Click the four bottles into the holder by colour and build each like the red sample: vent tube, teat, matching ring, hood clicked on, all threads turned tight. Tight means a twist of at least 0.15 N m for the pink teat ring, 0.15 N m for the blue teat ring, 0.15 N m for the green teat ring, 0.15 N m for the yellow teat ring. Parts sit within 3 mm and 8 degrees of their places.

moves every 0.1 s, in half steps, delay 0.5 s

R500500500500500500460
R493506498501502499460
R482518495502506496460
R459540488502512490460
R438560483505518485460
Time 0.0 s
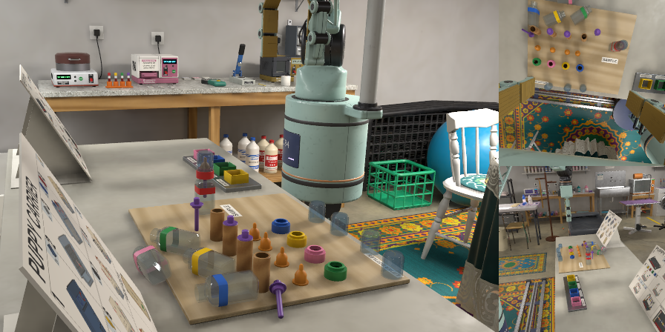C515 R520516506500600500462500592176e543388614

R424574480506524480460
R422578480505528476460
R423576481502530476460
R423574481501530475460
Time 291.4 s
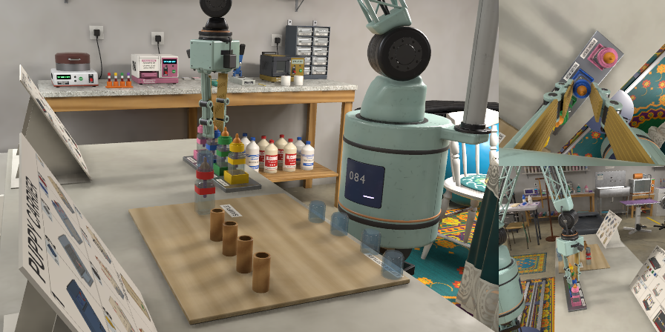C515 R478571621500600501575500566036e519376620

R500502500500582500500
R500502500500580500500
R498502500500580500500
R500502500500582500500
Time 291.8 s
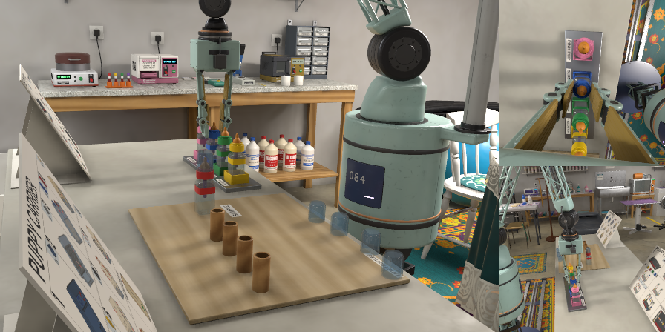C515 R478571621500600500599500511036e519376620

R500502500500582500500
R500502500500582500500
R500502500500584500500
R500502500500578500509
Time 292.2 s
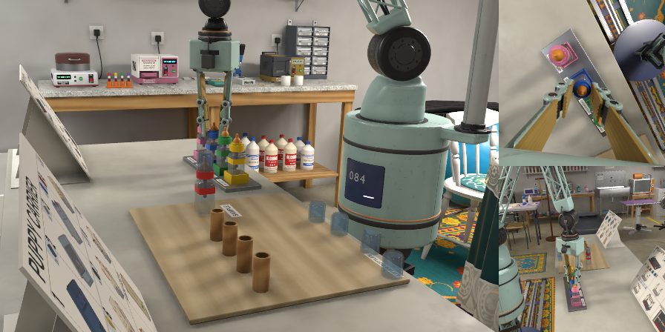C515 R478571620500600500591500459036e519376620

R500502500500548500500
R500502500500518500500
hold
R500500500500494500500
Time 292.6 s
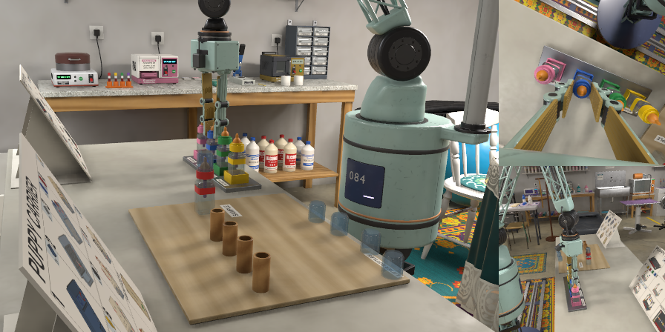C515 R478571620501600500550500413036e518376621

R500500500500464500500
R500500500500434500500
R500500500500418500500
R500498500500416500500
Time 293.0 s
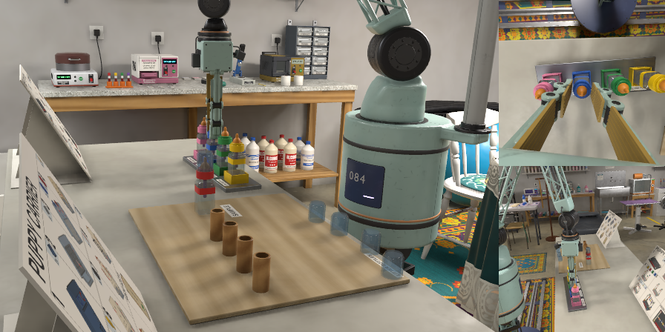C515 R478572621501600500521500402045e518376621

R500498500500418500500
R500500500500418500500
R500500500500418500500
R500500500500418500500
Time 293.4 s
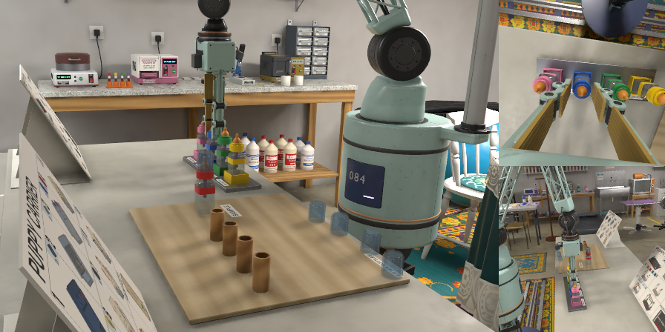C515 R478572621501600500552500415045e518376621

R500500500500418500500
R500500500500418500500
R500500500500418500500
R500498500500418500500
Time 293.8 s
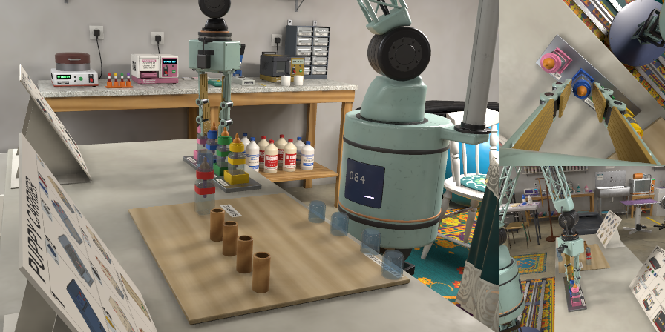C515 R478571621500600501595500469045e518376620

R500500500500436500500
R500500500500470500500
hold
hold
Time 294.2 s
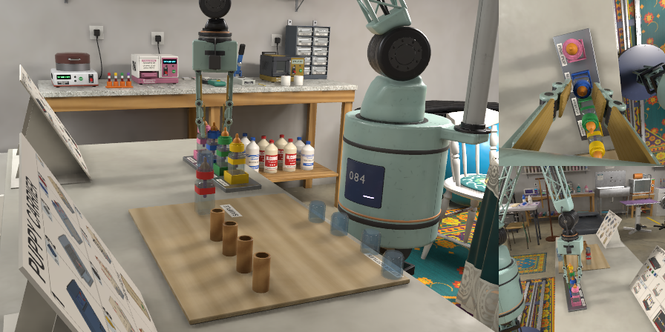C515 R478571620500600501598500522045e519376620

R500500500500500500485
hold
hold
hold
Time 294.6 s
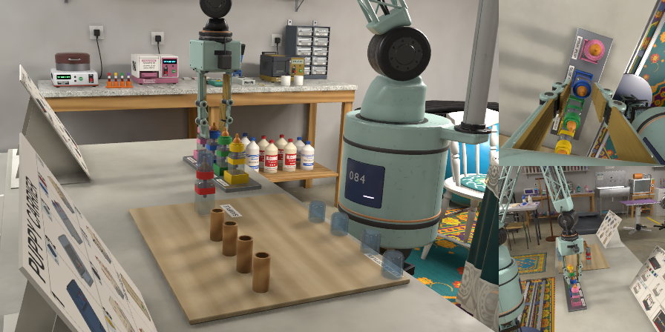C515 R478571620499600500583500556045e519376620

hold
hold
R500500500500518500493
R500500500500546500504
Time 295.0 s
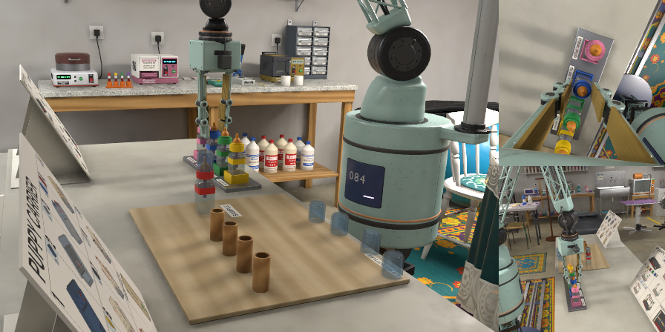C515 R478571621500600500583500556037e519376620

R500502500500568500500
R498502500500574500500
R498502500500574500500
R500502500500574500500
R500502500500568500500
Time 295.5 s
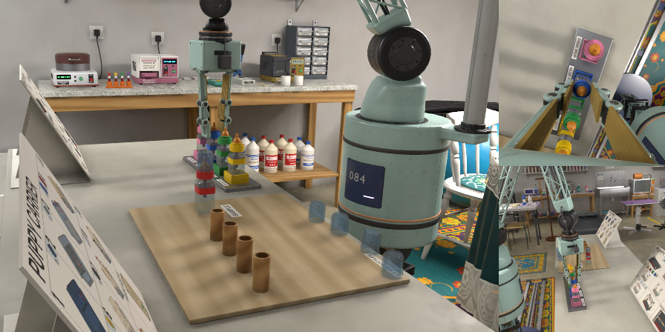C515 R478571621500600501588500548036e519376620

R498502500500558500500
R498502500500552500500
R498502500500550500500
R498502500500550500500
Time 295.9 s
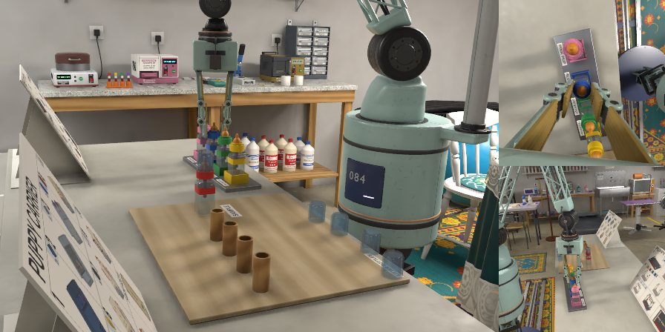C515 R478571621500600501600500495036e519376620

R498502500500550500500
R498502500500550502500
R500502500500552502500
R500502500500542500500
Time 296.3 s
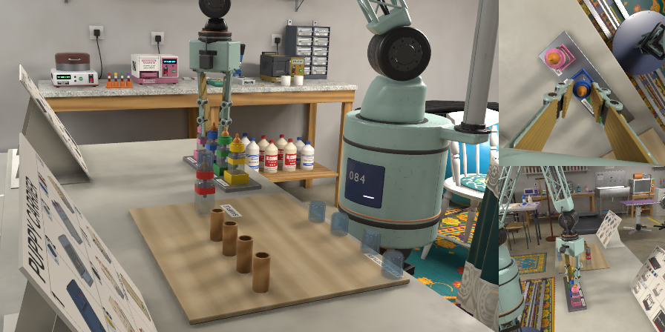C515 R478571621500600501588500453036e518376620

hold
R500500500500504500500
hold
hold
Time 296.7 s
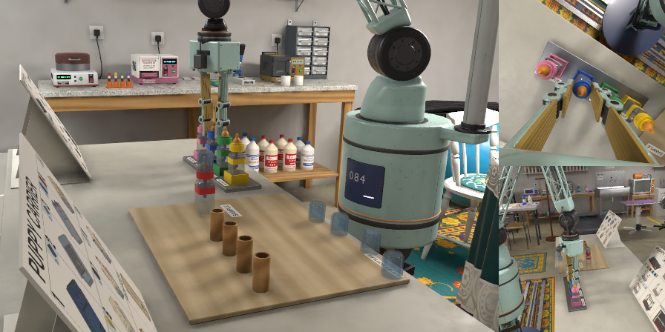C515 R478572620500600501562501421037e518376620

R500500500500512500500
R500500500500522500500
R500500500500528500500
R500500500500528500500
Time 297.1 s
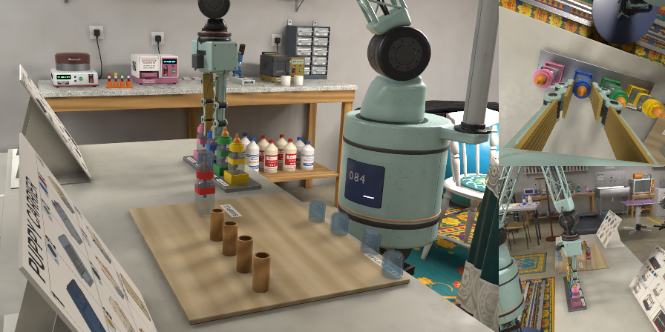C515 R478572620500600500555500416036e518376620

R500500500500520500500
hold
hold
R500500500500496500500
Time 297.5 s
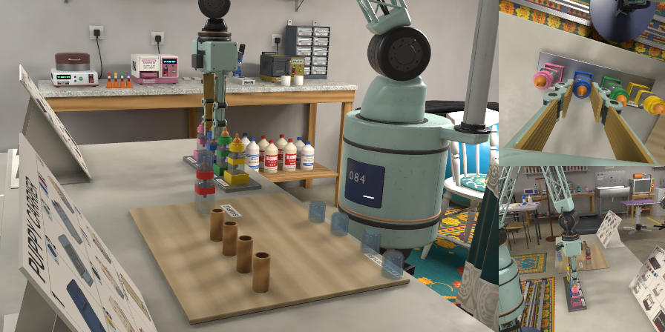C515 R478572620501600500547500412036e518376620

R500500500500490500514
hold
R500500500500496500500
hold
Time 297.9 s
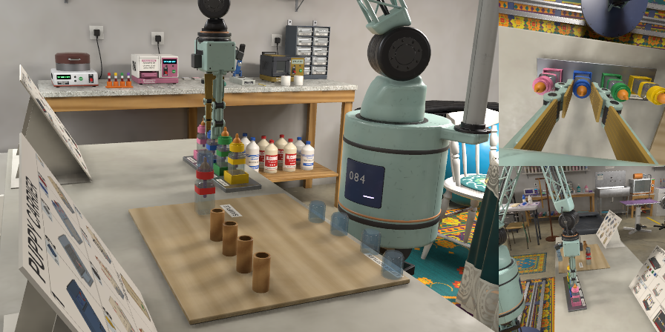C515 R478572620501600500538500407036e518376621

R500498500
R500484500
R500464500
R502444498500498500500
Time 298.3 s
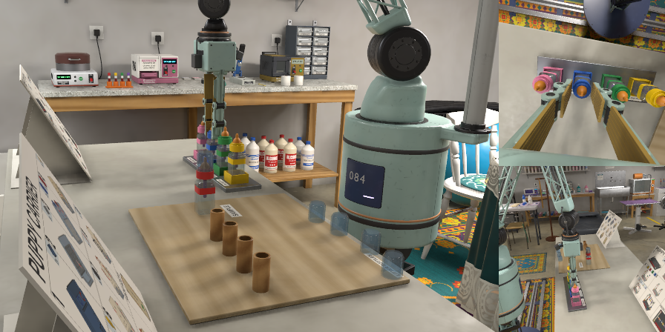C515 R478572620501600500542500409051e518376621

R505434490500494500500
R523440464500482500500
R539456435500470500500
R548474419500464498500
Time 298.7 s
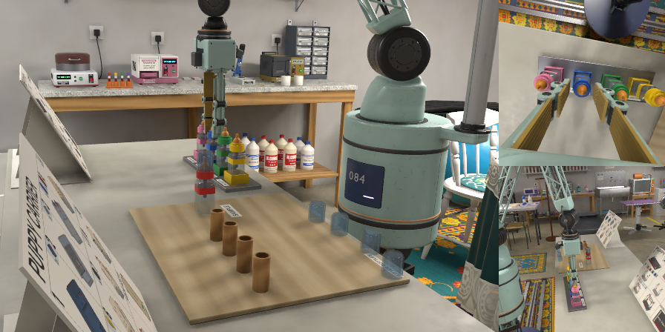C515 R478566620500600500542500409051e522374621

R548486419498462498500
R546494423496462498500
R544498425496462498500
R544502427496460498500
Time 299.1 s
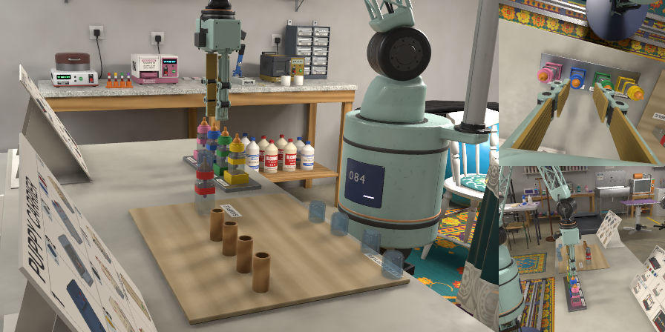C515 R484555611499600501556501417051e537366616

R543504429496460498500
R543504433496462496500
R541506433496462496500
R539508433496460496500
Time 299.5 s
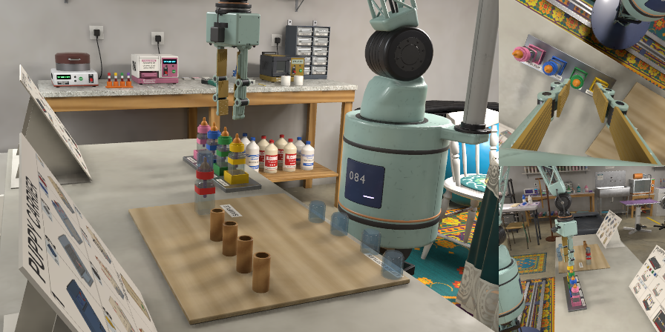C515 R493553595499600502577502436051e545364608

R539510433496460498500
R539512435496462498500
R541512435496462498500
R541514435494462496500
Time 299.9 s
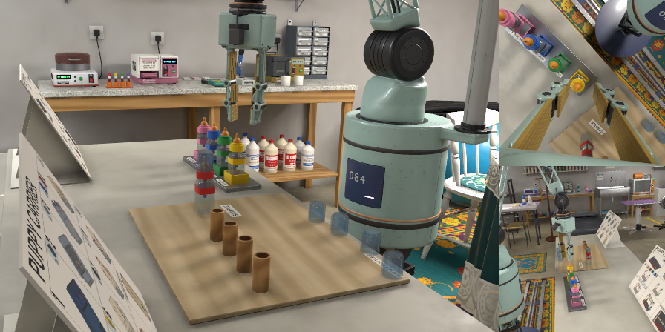C515 R501554582499600502591502458051e549363600

R541516435496462496500
R539516435496462496500
R541518433496460498500
R541520433496460498500
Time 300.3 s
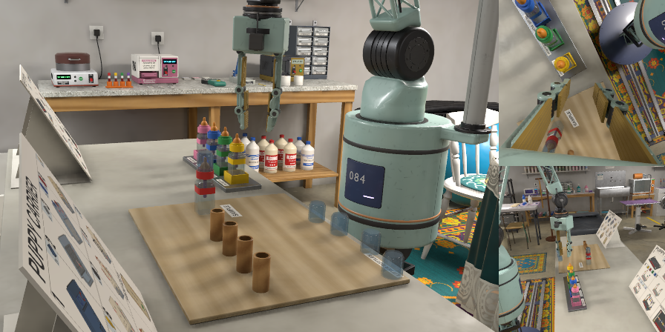C515 R509556568498600503599502485051e552364591

R543524431496462496500
R544526427496462496500
R544530425496462496500
R546536425496462498500
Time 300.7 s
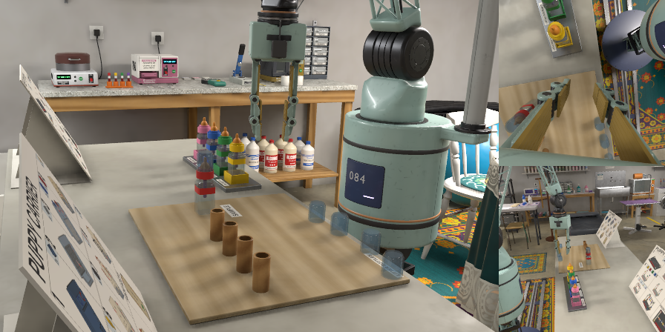C515 R519560552498600502598501518051e554366581

R544542427496464498500
R536538445496472496500
R523528464496482496500
R513518481
